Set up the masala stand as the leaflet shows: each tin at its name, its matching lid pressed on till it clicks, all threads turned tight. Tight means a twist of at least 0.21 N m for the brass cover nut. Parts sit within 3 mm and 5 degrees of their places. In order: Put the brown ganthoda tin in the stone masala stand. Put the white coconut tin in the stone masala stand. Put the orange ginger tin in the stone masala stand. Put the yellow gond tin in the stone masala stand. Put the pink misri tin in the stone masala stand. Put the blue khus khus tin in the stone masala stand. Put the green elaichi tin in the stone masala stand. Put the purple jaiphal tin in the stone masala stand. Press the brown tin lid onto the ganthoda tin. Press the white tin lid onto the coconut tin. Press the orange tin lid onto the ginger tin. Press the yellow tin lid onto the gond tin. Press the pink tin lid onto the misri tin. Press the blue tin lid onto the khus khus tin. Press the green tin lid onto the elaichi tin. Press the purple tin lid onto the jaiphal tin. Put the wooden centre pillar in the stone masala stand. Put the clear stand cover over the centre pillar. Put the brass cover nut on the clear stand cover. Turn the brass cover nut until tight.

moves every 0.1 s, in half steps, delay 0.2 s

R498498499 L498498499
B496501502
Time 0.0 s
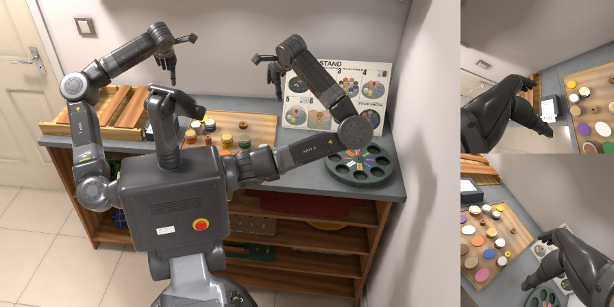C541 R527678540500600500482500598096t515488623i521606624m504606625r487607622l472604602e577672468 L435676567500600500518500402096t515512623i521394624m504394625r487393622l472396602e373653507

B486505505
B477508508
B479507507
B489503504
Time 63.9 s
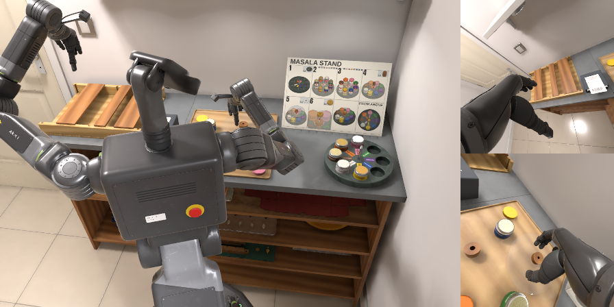C541 R486737583501600500478500598059t515510625i524584625m507584625r490541566l478539559e533722501 L362644543500600500518500402096t515512623i521394624m504394625r487393622l472396602e327643471

R428512518501494503500
R461512510
R482508504
hold
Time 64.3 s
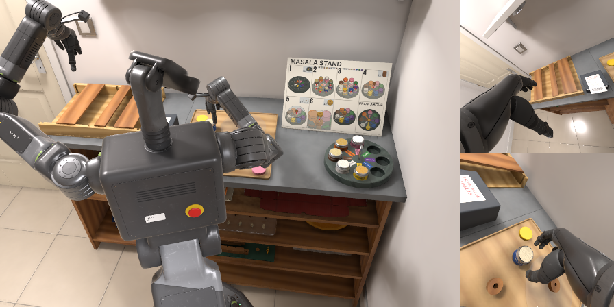C541 R465739588500600500474500597059t515510625i524584625m507584625r490541566l478539559e518721508 L362644543500600500518500402096t515512623i521394624m504394625r487393622l472396602e327643470

R499500497
R501498498
hold
hold
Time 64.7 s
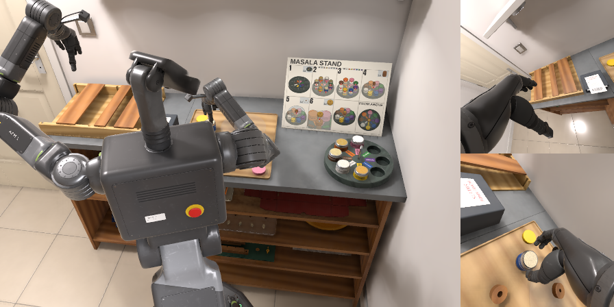C541 R463740589500600500473500596059t515510625i524584625m507584625r490541566l478539559e516721509 L362644543500600500518500402096t515512623i521394624m504394625r487393622l472396602e326643470

hold
hold
R505498498
R508498496
R505498498
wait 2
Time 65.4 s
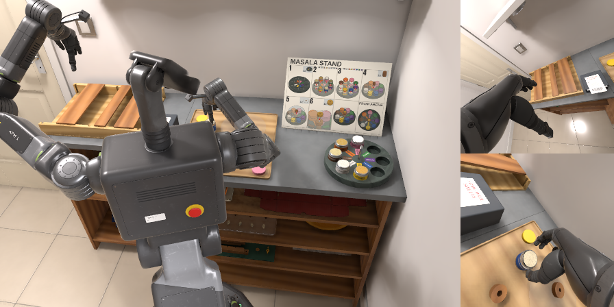C541 R463740589500600500473500596059t515510625i524584625m507584625r490541566l478539559e516721508 L362644543500600500518500402096t515512623i521394624m504394625r487393622l472396602e326643470

R501504498
R501514498
R501530498
R501542498
R501538498
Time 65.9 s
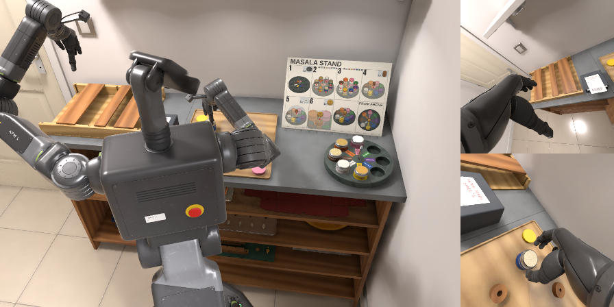C541 R463741589500600500473500596059t515510625i524584625m507584625r490541566l478539559e516722508 L362644543500600500518500402096t515512623i521394624m504394625r487393622l472396602e326643470

R501526498
R501510498
hold
hold
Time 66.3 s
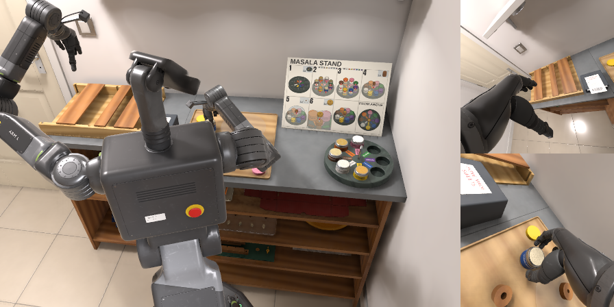C541 R463748589500600500473500596059t515510625i524584625m507584625r490541566l478539559e516724506 L362644543500600500518500402096t515512623i521394624m504394625r487393622l472396602e327643470

hold
Rt500505500i500495500m500495500
Rt500510500
Rt500504500i500495500m500495500
Rt500504500i500495500m500495500
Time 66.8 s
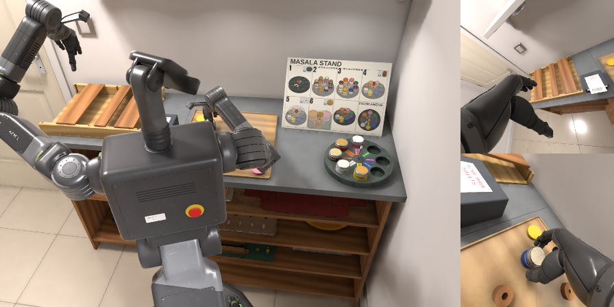C541 R463749588500600500473500596057t515510625i524582625m507583626r490541566l478539559e516724506 L362644543500600500518500402096t515512623i521394624m504394625r487393622l472396602e327643470

Rt501505499i500497500m500497499
Rt502521496i499491499m499491498r500500498l500500498
Rt503534490i498485497m499485495r500500497
Rt502531492r500500497l501500497
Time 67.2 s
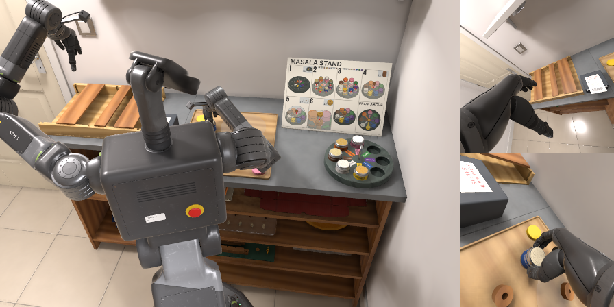C541 R463749588500600500473500596045t515517624i524577625m506577625r490541566l478539559e516724506 L362644543500600500518500402096t515512623i521394624m504394625r487393622l472396602e326643470

R503494499t502527493i499484497m500485496r500500497
R503488497t501523495i499487498m500487497r500500497l501501498
R515468493500502500500t501519496i499489498m500490498r500500497l501501498
R536442483500504500500t501515497i499492499m500492498r500500497l500500498
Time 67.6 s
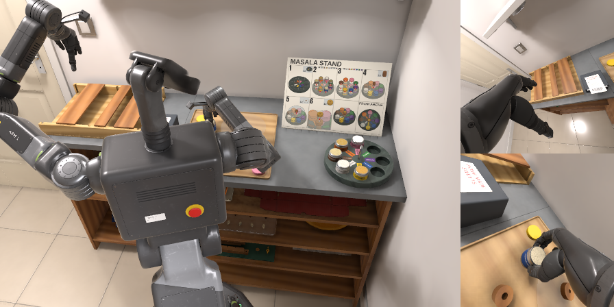C541 R463749588500600500473500596042t515519624i524576625m506577625r490540562l479539556e516724506 L362644543500600500518500402096t515512623i521394624m504394625r487393622l472396602e326643470

R569420466500506500500t501511498i499493499m500494499l500500498
R602412448500508500500t500509498i499495499m501495499r500501497l500500498
R631422433500512500500t500509499l500501498
R646442425498514499500t500510499
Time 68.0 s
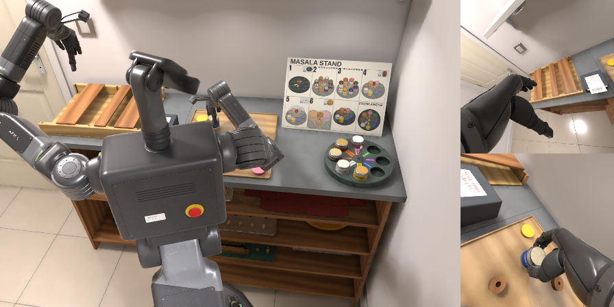C541 R472738584500600500476500597043t515518624i524576625m506577625r490540559l479540553e525723504 L362644543500600500518500402096t515512623i521394624m504394625r487393622l472396602e326643470

R651466423498514499500t501514498i499493499m500493498r499501499l500501499
R654484422498514499500t501516497m500492498
R652496421498514499500r499501499
R652498421498514499500t501515497i499493499r500501499
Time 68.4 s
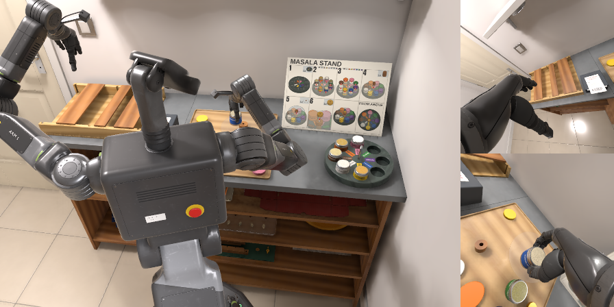C541 R495729573500600501484499599044t514518624i524576625m507577625r490541557l478541551e541721496 L362644543500600500518500402096t515512623i521394624m504394625r487393622l472396602e326643470

R649498422498514499500
R651498423500514500500e559490378
R651498423498514499500e533502385
R651498423498514499500e513512394
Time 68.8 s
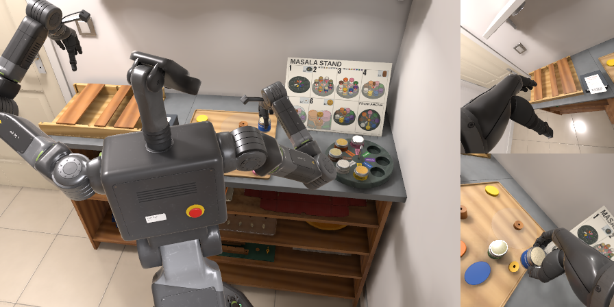C541 R524728558500600501493499600043t514518624i524576625m507576625r490542556l478542551e560718474 L362644543500600500518500402096t515512623i521394624m504394625r487393622l472396602e327644471

R651498423498516499500
R652500421498516499500
R654500422498516499500
R654500422499514497500
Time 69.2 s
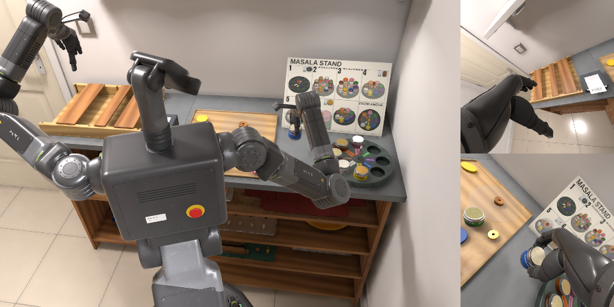C541 R552728544499600501502499600043t514518624i524576625m507576625r490543556l478542551e563720454 L362644543500600500518500402096t515512623i521394624m504394625r487393622l472396602e327644470

R652500421499514497500
R652500421498514499500
R649500422498516499500t502514498m499493499
R644500427500516500500
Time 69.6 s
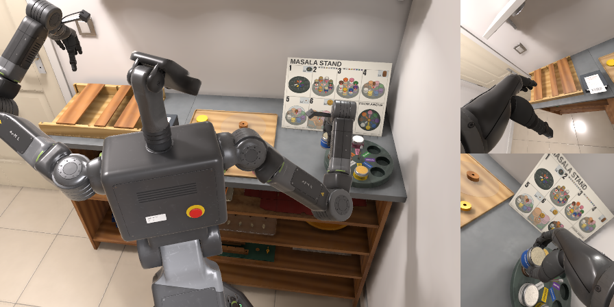C541 R585728528500600501512499599043t514518624i524576625m507576625r490543556l478542551e563720441 L363644543500600500518500402096t515512623i521394624m504394625r487393622l472396602e327644471

R631504433499514497500
R615512442499510497500
R587520456499508497500
R557528469
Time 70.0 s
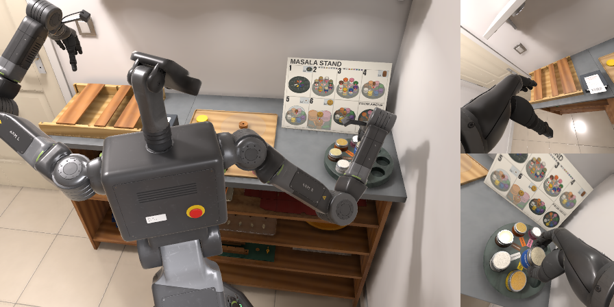C541 R609728516499600501521500598043t515518624i524576625m506576625r490543556l478542551e565717439 L363644542500600500518500402096t515512623i521394624m504394625r487393622l472396602e327644471

R531524483501504498500
R513518492
Rt500513498m501494498
hold
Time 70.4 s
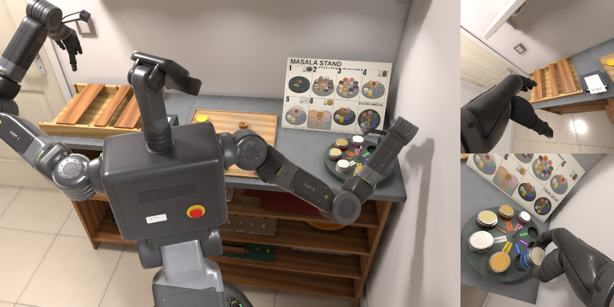C541 R622733509500600500524500597043t515518624i523576625m506576626r490543556l478542551e566716438 L363644542500600500518500402096t515512623i521394624m504394625r487393622l472396602e326644470

R497498501
Rt500514498
hold
hold
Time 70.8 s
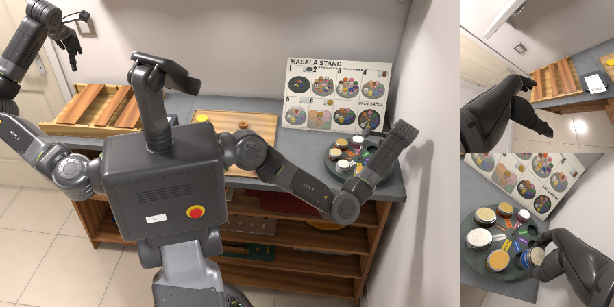C541 R623734509500600501525499597043t515518624i524576625m507576625r490543556l478542551e566716438 L363644542500600500518500402096t515512623i521394624m504394625r487393622l472396602e326644470

hold
R495498502
R493496502
hold
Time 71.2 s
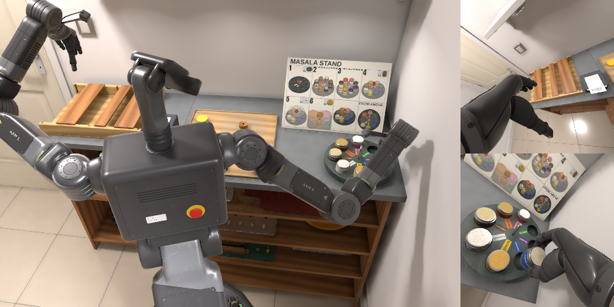C541 R623734509500600501525499597043t514518624i524576625m507577625r490543556l478542551e566716438 L363644542500600500518500402096t515512623i521394624m504394625r487393622l472396602e327644470

R496496501
R497498501
hold
Rt502514498
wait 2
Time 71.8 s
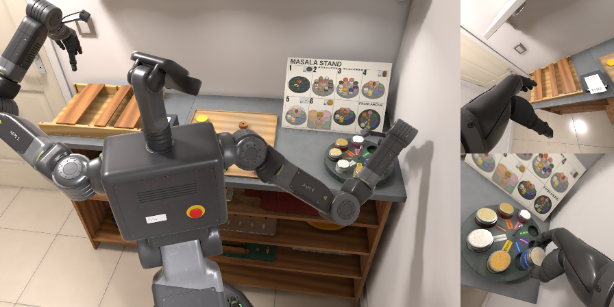C541 R622734509500600501525499597043t514518624i524576625m507577625r490543556l478542551e566716438 L363644542500600500518500402096t515512623i521394624m504394625r487393622l472396602e327644470

hold
R497502501
R497510501498500499500
R497524501
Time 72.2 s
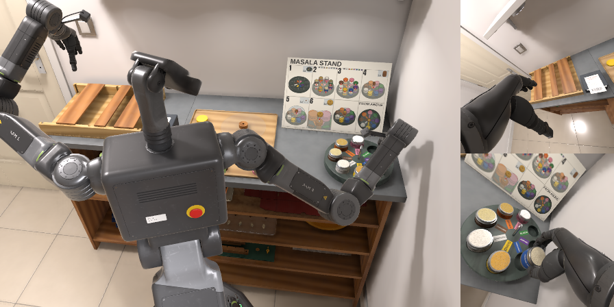C541 R622734509500600501525499597043t515518624i524576625m507576625r490543556l478542551e566716438 L363644542500600500518500402096t515512623i521394624m504394625r487393622l472396602e327644470

R497534501
R496534501
R497528501
R497524501
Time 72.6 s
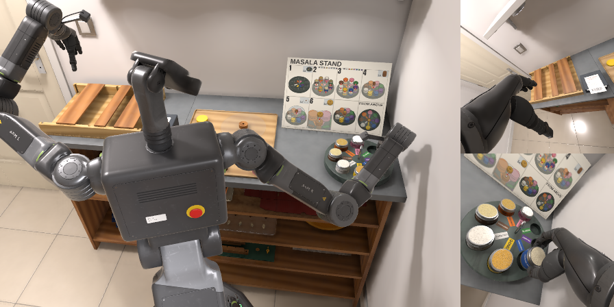C541 R622740509500600500525500597043t515518624i524576625m507576625r490543556l478542551e565717438 L363644542500600500518500402096t515512623i521394624m504394625r487393622l472396602e327644470

R498524499
R498520499
R498516499
R497510501
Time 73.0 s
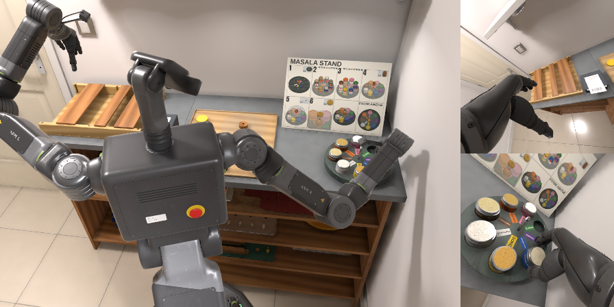C541 R622745509500600500525500597043t515518624i524576625m507576625r490543556l478542551e563719438 L363644542500600500518500402096t515512623i521394624m504394625r487393622l472396602e327644470

R497506501
hold
hold
hold
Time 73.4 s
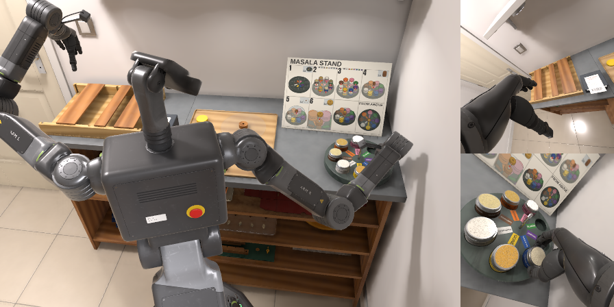C541 R622747509500600500525500597043t515518624i524576625m507576625r490543556l478542551e562720438 L363644542500600500518500402096t515512623i521394624m504394625r487393622l472396602e327644470

R497498501t501507499i500497499m500497499
R497500501t500499500i500499500m500499500
Ri500501500m500501500
R498498499t500499500i500502500m500502500
R498490499t500499500i500503500m500503500
R497480501t500498500i500503500m500503500
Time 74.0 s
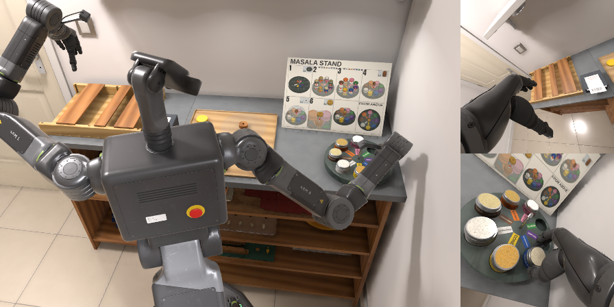C541 R622747510500600500525500597046t515516624i524577625m507577625r490543556l478542551e562721438 L363644542500600500518500402096t515512623i521394624m504394625r487393622l472396602e327644470

R494454504t500494500i500505500m500505500r500500503l500500502
R485430507r500499504l500499503
R458414517500496500500r500498507l501497504
R424418529500492500500l501498505
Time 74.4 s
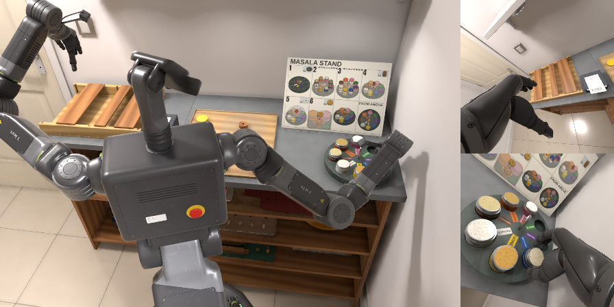C541 R621742510500600500525500597055t515512624i524582625m507582625r490542558l478541552e564719438 L363644542500600500518500402096t515512623i521394624m504394625r487393622l472396602e327644470

R386440548500488500500r500500503l500500503
R357464559499486502500r500500502l500500503
R340486566499484502500r500500502
R337496567499482502500
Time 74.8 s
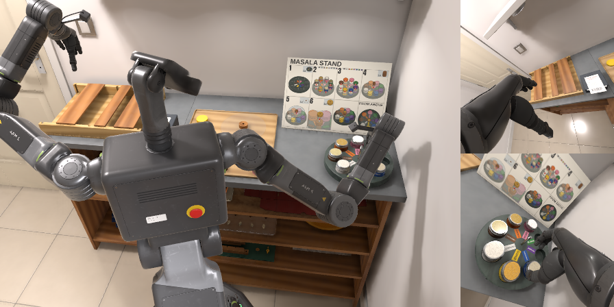C541 R609730515501600500521500598059t515510624i524583625m507584625r490541563l479539557e564718438 L363644542500600500518500402096t515512623i521394624m504394625r487393622l472396602e327644470

R335500568499482502500r500500502l500500501
R335500568499482502500
R335498568502484501500
R334498570502484501500
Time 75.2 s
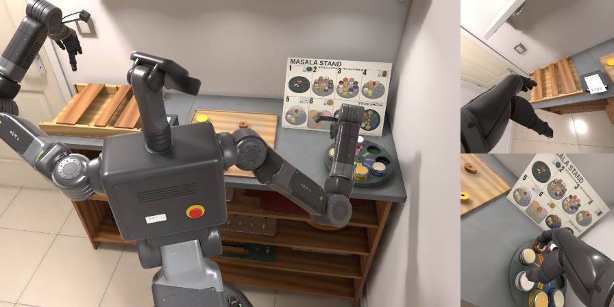C541 R575728528501600499509501600059t515510624i524583625m507584625r490541566l478539559e561722443 L363644543500600500518500402096t515512623i521394624m504394625r487393622l472396602e327643471

R337498569501484503500
R337498569501482503500
R337502569501482503500
R339508568502482501500
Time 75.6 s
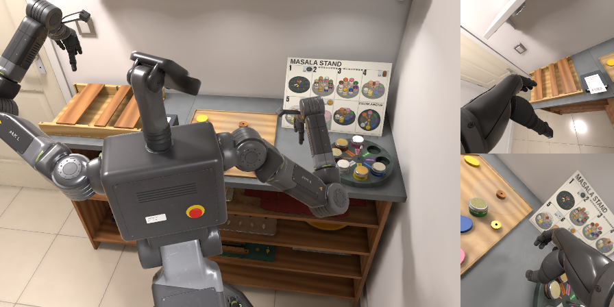C541 R544728541501600500498501600059t515510624i524583625m507584625r490541566l478539559e562721456 L362644543500600500518500402096t515512623i521394624m504394625r487393622l472396602e327643471

R350526563502484501500
R362542556501486503500
R387552546501488503500
R419546533502492501500
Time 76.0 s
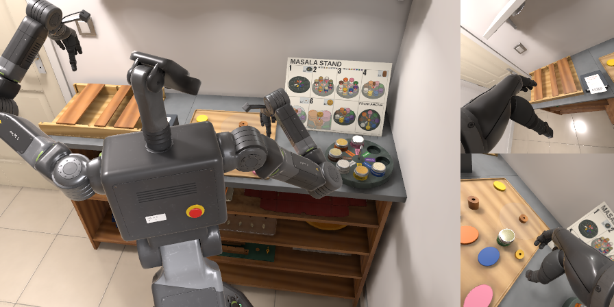C541 R515732553501600500487500599059t515510624i524583625m507584625r490541566l478539559e556722475 L362644543500600500518500402096t515512623i521394624m504394625r487393622l472396602e327643471

R451534519502494501500
R475518511
R492506504
hold
